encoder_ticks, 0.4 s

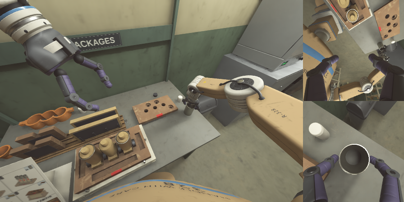R joints 80 13 -124 42 -52 -6 -102, 571 -345 89, 32 -27 -91, -64 -77 0, 67, tips 0 -43 146, 0 41 147. L joints 132 34 -88 110 -70 48 -6, 304 112 501, -7 -42 -91, 98 -19 1, 69, tips 0 43 146, 0 -43 147. Torso joints 579. Base. Camera 97 -6 688, 67 -5 -74, -8 -100 0
2960,2190,633,2523,1462,1984,893,67,0,-43,146,0,41,147,3552,2436,1042,3296,1250,2594,1980,69,0,43,146,0,-43,147,579,0,0,2048

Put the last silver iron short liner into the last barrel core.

2961,2190,633,2524,1462,1983,893,57,0,-32,145,0,33,146,3552,2435,1042,3296,1250,2594,1981,70,0,43,146,0,-43,147,579,0,0,2048
